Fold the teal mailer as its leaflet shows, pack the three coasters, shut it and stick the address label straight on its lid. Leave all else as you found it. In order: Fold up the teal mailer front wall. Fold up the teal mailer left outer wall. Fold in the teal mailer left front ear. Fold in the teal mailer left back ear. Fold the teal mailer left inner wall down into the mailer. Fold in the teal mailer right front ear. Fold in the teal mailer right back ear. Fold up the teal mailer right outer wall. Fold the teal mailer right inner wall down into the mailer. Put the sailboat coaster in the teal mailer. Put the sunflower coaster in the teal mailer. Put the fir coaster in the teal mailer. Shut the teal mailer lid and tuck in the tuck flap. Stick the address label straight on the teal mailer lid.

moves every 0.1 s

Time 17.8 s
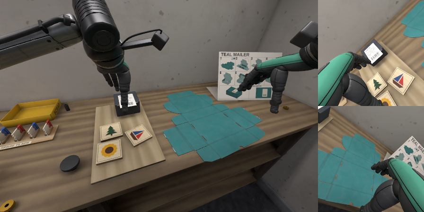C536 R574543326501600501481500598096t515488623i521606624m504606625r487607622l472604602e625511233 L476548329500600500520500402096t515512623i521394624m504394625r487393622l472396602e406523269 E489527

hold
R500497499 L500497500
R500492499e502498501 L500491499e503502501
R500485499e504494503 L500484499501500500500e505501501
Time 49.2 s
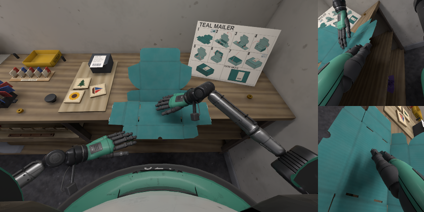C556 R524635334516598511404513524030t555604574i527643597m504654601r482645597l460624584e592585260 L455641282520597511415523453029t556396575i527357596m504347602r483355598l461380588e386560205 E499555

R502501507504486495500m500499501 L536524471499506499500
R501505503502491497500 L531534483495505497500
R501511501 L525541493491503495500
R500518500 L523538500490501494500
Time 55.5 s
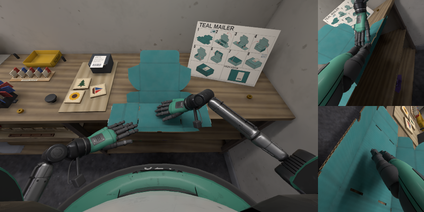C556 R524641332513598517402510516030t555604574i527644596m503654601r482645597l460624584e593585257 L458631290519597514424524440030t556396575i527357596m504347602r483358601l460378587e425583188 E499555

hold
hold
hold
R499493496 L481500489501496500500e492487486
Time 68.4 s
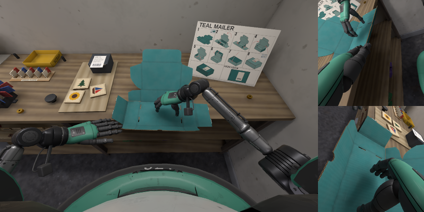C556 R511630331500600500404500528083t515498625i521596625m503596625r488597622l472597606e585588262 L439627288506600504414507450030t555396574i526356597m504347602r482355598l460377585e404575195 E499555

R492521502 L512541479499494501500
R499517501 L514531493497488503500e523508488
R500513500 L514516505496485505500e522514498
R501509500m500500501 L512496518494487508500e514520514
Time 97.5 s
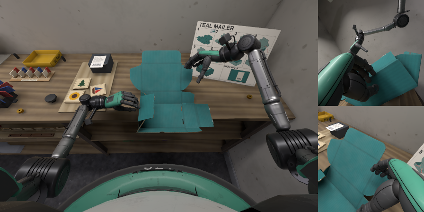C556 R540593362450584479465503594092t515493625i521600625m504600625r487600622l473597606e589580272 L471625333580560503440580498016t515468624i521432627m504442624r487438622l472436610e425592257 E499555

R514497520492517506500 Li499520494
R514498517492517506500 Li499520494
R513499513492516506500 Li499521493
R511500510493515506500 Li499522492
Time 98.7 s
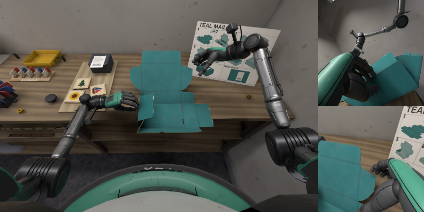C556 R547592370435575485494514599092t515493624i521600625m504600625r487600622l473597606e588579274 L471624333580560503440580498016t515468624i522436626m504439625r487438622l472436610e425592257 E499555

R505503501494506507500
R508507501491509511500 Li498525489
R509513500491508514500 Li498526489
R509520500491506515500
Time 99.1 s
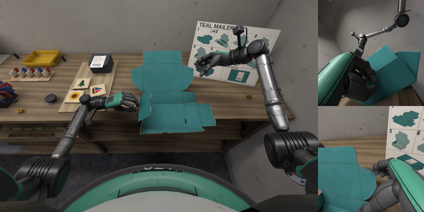C556 R549595369423561484501525597092t515493624i521600625m504600625r487600622l473598606e587581271 L471626332579561503439579497005t515468624i520458617m504439625r487438622l472436610e425592256 E499555

R509525499491506516500 Li499496502
R509526497491506516500 Li501484507
R507527496491506515500 Li501482507
R506526497490505515500 Li501487504
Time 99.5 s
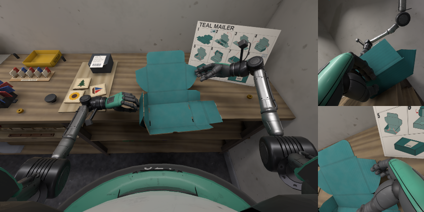C556 R552605368410541484501538592092t515493624i521600625m504600625r487600622l473598606e585583269 L471626332579561503439579497013t515468624i520443624m504438625r487438622l472436610e425592256 E499555

R505523497490505516500 Li501494502
R501516497492505514500
R496509497494504510500
R483503498496503506500
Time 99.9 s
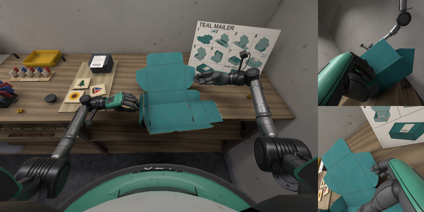C556 R552610367403522487499548588092t515493624i521600625m504600625r487600622l473598606e582585269 L471626332579562503439579497014t515468624i521439625m504438625r487438622l472436610e425592256 E499555

R466501499
R452500499
R446499499
R456495492504500500500
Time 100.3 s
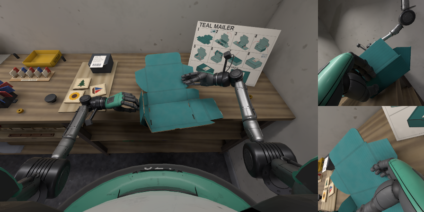C556 R533610367403521487499548587092t515493625i521600625m504600625r487600622l473598605e575589267 L471626332579561503439579497014t515468624i521439625m504438625r487438622l472436610e425592256 E499555

R477488479510500500500
R495484469515500500500
R502485466517500501500
R502490468517500501500
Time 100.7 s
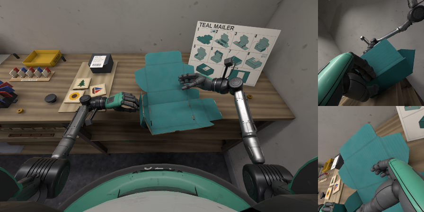C556 R529605355403523492499529596092t515493625i521600625m504600625r487600622l473598605e573595253 L471626333579561503439579497014t515468624i521439625m504438625r487438622l472436610e425592256 E499555

R501496471516500501500
R501499474514499500500e502505468
R501500475513499501500e504502470
R501501476513500501500e500502472
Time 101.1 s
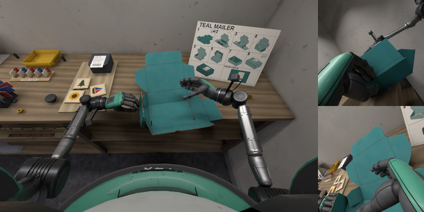C556 R530604345403524497499510600092t515493625i521600625m504600625r487600622l473598605e574597239 L471626332579561503439579497014t515468624i521439625m504438625r487438622l472436610e425592256 E499555

R501502478513500501500e497502474
R500501483510500500500e500501481
R500500492506500500500e502500491
hold
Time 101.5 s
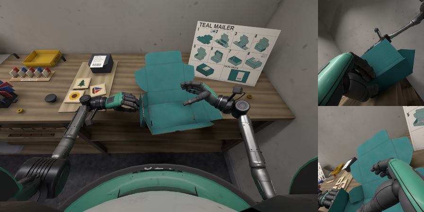C556 R530604339403524500499497600092t515493625i521600625m504600625r487600622l473598605e574598231 L471626332579561503439579497014t515468624i521439625m504438625r487438622l472436610e425592256 E499555

hold
hold
hold
hold
R500500498 L500499498
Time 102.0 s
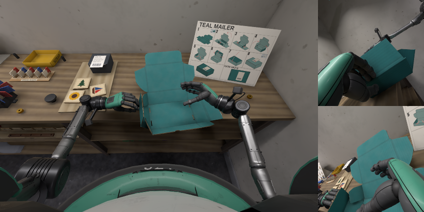C556 R530604339403524500499497600092t515493625i521600625m504600625r487600622l473598605e574598231 L471626332579561503439579497014t515468624i521439625m504438625r487438622l472436610e425592256 E499555

hold
R499499499
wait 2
R500500500
L499499500
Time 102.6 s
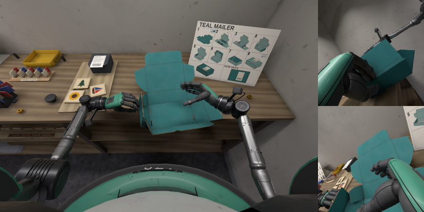C556 R530604339403524500499497600092t515493625i521600625m504600625r487600622l473598605e574598231 L471626332579561503439579497014t515468624i521439625m504438625r487438622l472436610e425592255 E499555

R499500499 L498499500 B500498501
R497500499 L496500500500501500500 B500495503
R495500498 L496500500 B501492504
R495500498500501500500 L496500500 B501491504
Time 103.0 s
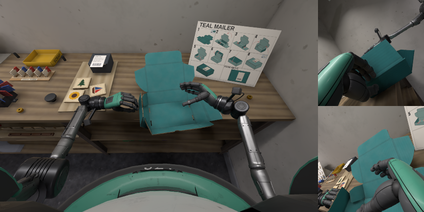C556 R529604339403524500499497600092t515493625i521600625m504600625r487600622l473598605e574598230 L470626332579561503439579498014t515468624i521439625m504438625r487438622l472436610e425592256 E499555

R494500498 L494500500500501500500 B501489505
R492500498500501500500 L492500501500502500500 B500488506
R491499497500501501500 L490499501 B501486507
R491499497500502501500 L491499501500502500500 B501485507
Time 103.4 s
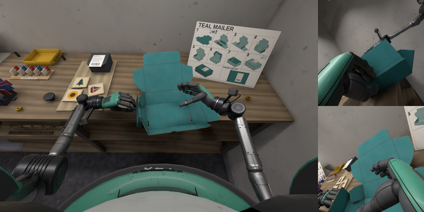C556 R526604338403524501501497600092t515493625i521600625m504600625r487600622l473598605e572598229 L466626332579561501439579499014t515468624i521439625m504438625r487438622l472436610e423591258 E499555

R491500497500502500500 L490500500 B501484508
R490500498 L490500501500502501500 B501483508
R489500497500501500500 L489500501 B501483509
R489499497500502500500 L489500502500502500500 B501483508
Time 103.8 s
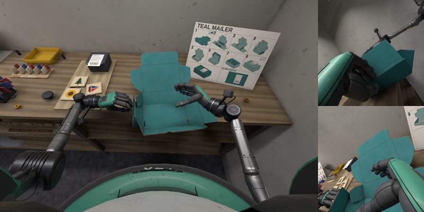C556 R521604337403524503503497600092t515493625i521600625m504600625r487600622l473598605e569598227 L462626332579562499438579500014t515468624i521439625m504438625r487438622l472436610e422589260 E499555

R490500498 L490500501 B501484508
R490500498500502500500 L490499501500501500500 B501485508
R490500498 L490500501500501500500 B501486508
R491499498500501500500 L491500501500502500500 B501486507
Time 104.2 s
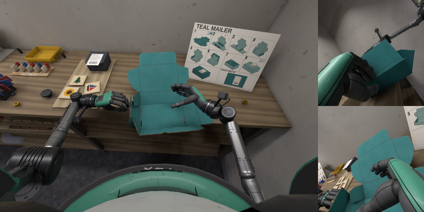C556 R517605336403524506506497600092t515493625i521600625m504600625r487600622l473598605e567599224 L458626333579562498439579501014t515468624i521439625m504438625r487438622l472436610e420587263 E499555

R492499498500501500500 L492500501 B501488505
R494500498 L494500501 B500490505
R495500499 L495499501 B500492504
R495499499500501500500 L495500500500501500500 B500493503
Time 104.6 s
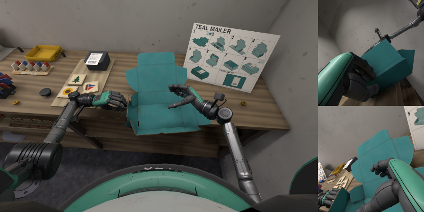C556 R514604335403524507507497600092t515493625i521600625m504600625r487600622l473598605e565599223 L455626333579562497438579502014t515468624i521439625m504438625r487438622l472436610e419586265 E499555

R497499499 L497500500 B500496502
hold
hold
hold
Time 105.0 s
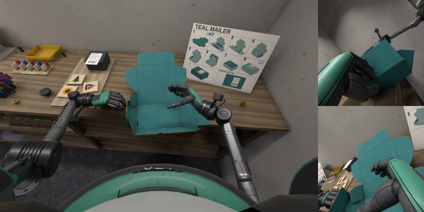C556 R514604335403524508507498600092t515493625i521600625m504600625r487600622l473598605e565599223 L454626333579562496439579503014t515468624i521439625m504438625r487438622l472436610e419585266 E499555

R500499499503496495500t500504500i500496500m500496500r500496500l500499501e515499506
R501499499507491490500t500507501i500495501m500498500e528497512
R502500499509489488500t500501500i500498500m500498500r500499500
R501500498509489488500t500502500i500498500m500499500r500499500
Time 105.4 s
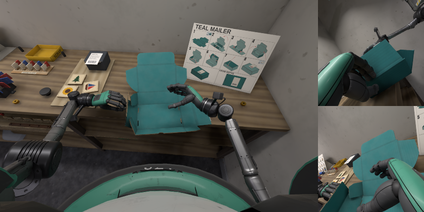C556 R514604334406534501497489599084t515498625i521596626m504598625r488597622l473597606e573598227 L454626333579562496439579503014t515468624i521439625m504438625r487438622l472436610e420585266 E499555

R500500498508489487500t500512501i500493501m500496500
R499499498509489487500t500501500i500499500m500499500
R500499498509489487500t500508500i500496500m500497500
R500499497509489488500t500494499i500504499m500501500
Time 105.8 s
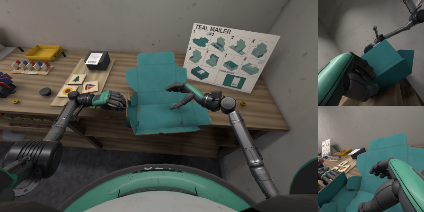C556 R515605333414551492479479596076t515503625i521592626m504595625r488597622l473597606e579596233 L455626333579561496439579503014t515468624i521439625m504438625r487438622l472436610e420585266 E499555

R500499497508489488500t500495499
R499500497508489488500
R499499498509489487500
R499499498509489487500
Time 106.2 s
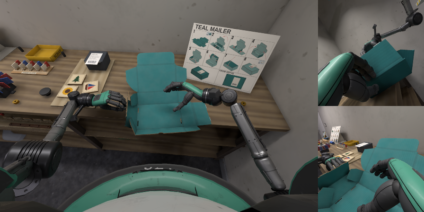C556 R514606332426566487460474588082t515498625i521595625m504596625r488597622l473597606e583594238 L454626333579562496439579503014t515468624i521439625m504438625r487438622l472436610e420585266 E499555

R500499498509490488500
R499499497509490488500
R499499496509489488500
R499499497508489488500
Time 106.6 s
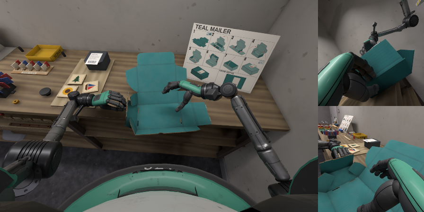C556 R515606331441580486443472577082t515498625i521595625m504596625r488597622l473597606e587592244 L454626333579562496439579503014t515468624i521439625m504438625r487438622l472436610e420585266 E499555

R499500497508489487500
R499500497508489487500
R499500496509489488500
R499500496509489488500
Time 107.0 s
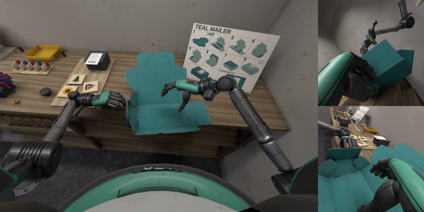C556 R515606330459590488427475564082t515498625i521595625m504596625r488597622l473597606e590589249 L455626333579562496439579503014t515468624i521439625m504438625r487438622l472436610e420585266 E499555

R499500496509489488500
R499500496508489488500
R499500497509489488500
R499500496509489487500
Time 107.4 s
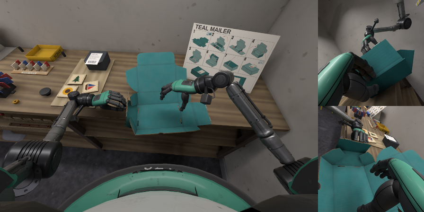C556 R516607329476597495414482548082t515498625i521595625m504596625r488597622l473597606e592587254 L454626333579562496439579503014t515468624i521439625m504438625r487438622l472436610e420585266 E499555

R498501496508489487500
R497504496508490488500
R491522499505491491500
R484541503501492495500
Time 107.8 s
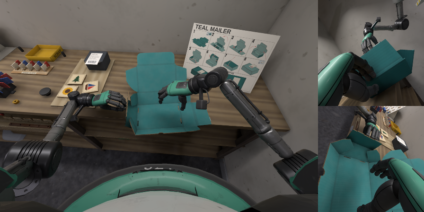C556 R515610328493600503406492534082t515498624i521595625m504596625r488597622l473597606e592585258 L454626333579562496439579503014t515468624i521439625m504438625r487438622l472436610e420585266 E499555

R480552505499492496500
R481552505499492496500
R487544503499492496500
R493533501499494497500
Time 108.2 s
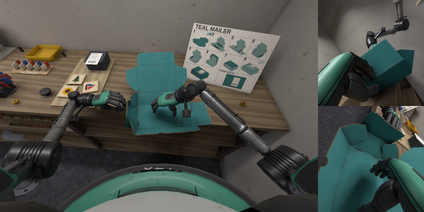C556 R508631329499600500403499523082t515498624i521595625m504596625r488597622l473597606e584588261 L455626333579562496439579503014t515468624i521439625m504438625r487438622l472436610e420585266 E499555

R497522500500496498500
R499515500
hold
R502508499
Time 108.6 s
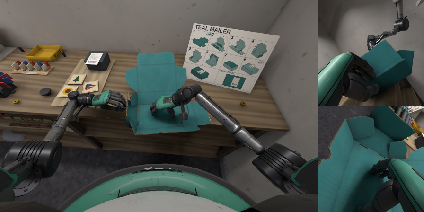C556 R506636330500600501402500519082t515497624i521595625m504594624r488596622l473597606e582589263 L454626333579562496439579503014t515468624i521439625m504438625r487438622l472436610e420585266 E499555

hold
Rm499503501
L500500500500499500500
Rm499504502 L500499492500493500500
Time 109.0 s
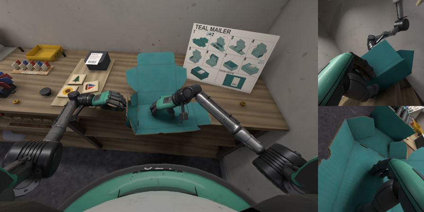C556 R507636330500600501402500519082t515497624i521595625m505594624r488596622l473597606e582589263 L455626333579561497439579502014t515468624i521439625m504438625r487438622l472436610e420585266 E499555

L499497485500486500500
L501495483500483500500
R502508499499501499500t500501500m498505502 L505493487500483499500
L512492493500487499500
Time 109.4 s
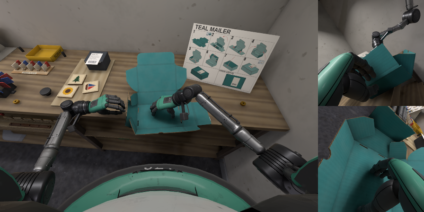C556 R507636330499600502402499520082t514498624i521595625m504594625r488596622l473597606e582589263 L455624328577562513439579490014t515468624i521439625m504438625r487438622l472436610e418593246 E499555

L519492498500492499500
Rm498506501 L524494503
L526496504499502500500
Rt502501500 L525499506499506500500i500499500
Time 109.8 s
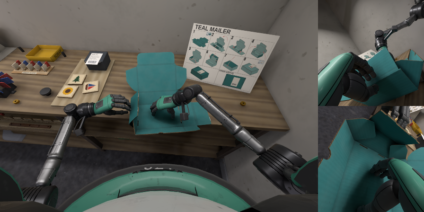C556 R507636330499600502402499520082t514498624i521595625m504595625r488596622l473597606e582589263 L464621328577562518440579486014t515468624i521439625m504438625r487438622l472436610e422595240 E499555

L521501507500508500500i500499500
Rm498507500 L516503506500508500500i500499501
L510504505500507500500
Rt502500501 L505507503
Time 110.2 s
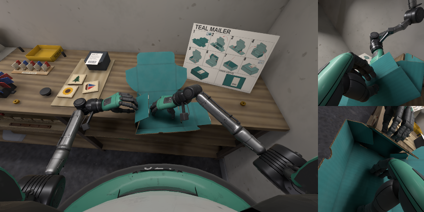C556 R507636330499600502402499520083t515498624i521595625m504596625r488596622l473597606e582589263 L471621329578561509439579493015t515468624i521438626m504438625r487438622l472436610e424595247 E499555

L502510502
Rm499505501 L500511502m500502500
L500511501
Li499504499m500507498
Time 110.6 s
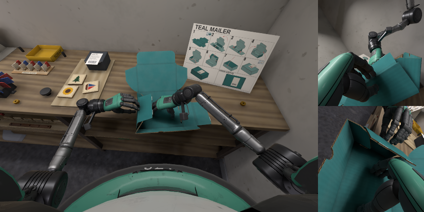C556 R507636331500600502402500520083t515498625i521595625m503597625r488596622l473597606e582589263 L471624330579561509440580494020t515468624i521435627m504432627r487438622l472436610e425594249 E499555

Rm500504501 L499507501499500501500m500510497
Rm500503501 Li499506498m500512496
Li500507498m501513496
Rt501501500i500499500m500501500 Li500507498m501514496
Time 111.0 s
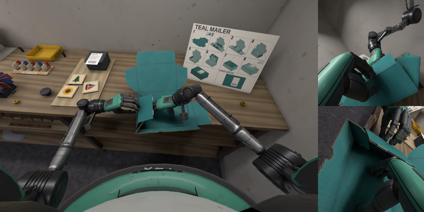C556 R507636331500600502402499520083t515498625i521595625m504597625r488596622l473597606e582589263 L471624330579560508440580494019t515468624i521436626m504432627r487438622l472436610e425594249 E499555

Rt500506501i500496501m500498500 L500508501i500507498m501515495
Rt500507501 L500511501i500507498m501515495
R501508499t500506501 L499511501i500508498m501517494
hold
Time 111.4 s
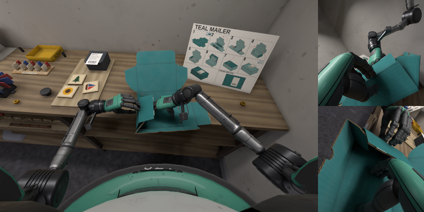C556 R507636331500600501402500520082t514499625i521594626m503598625r488596622l473597606e582589263 L471625330580560509441580495020t515468624i521435626m504432628r487438622l472436610e425594250 E499555

Rt501507500m501497500 Li500510497m500520492
Rt501508501 Lm500521491
R501507499i500497500 Li499511497m500522491
R501502499t501505501i500499500m500499501r500501500l500501500 Li499512497m500523490
R500497500t501499500i500503500m500501501r500503500l500502499 Lm501523489
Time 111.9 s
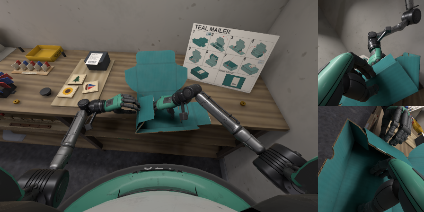C556 R507636330501600501402500520078t514502625i521593626m504597625r488597622l472598606e582589263 L471624330580559508441580495019t515468624i521436626m503433628r487438622l472436610e425594250 E499555

R500492500t501493500i500506500m500503501r500504500l500503499 Li500512496m501524488
R499488501i500506500m500503500 Li500513496m501525488
R499491501t500495499 Lm501525487
Lm502525487
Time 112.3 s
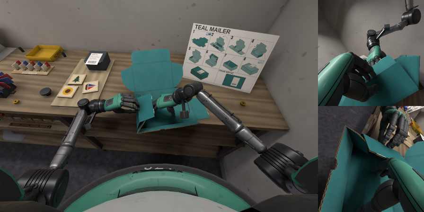C556 R507632330500600501402500520091t515494625i521600626m504600625r487600622l472600605e583588263 L471624330580559509441580495016t515468624i522438625m504436626r487438622l472436610e425594250 E499555

R499499502 Lm502524487
Li499512496
Rm500501500
Lm498524487
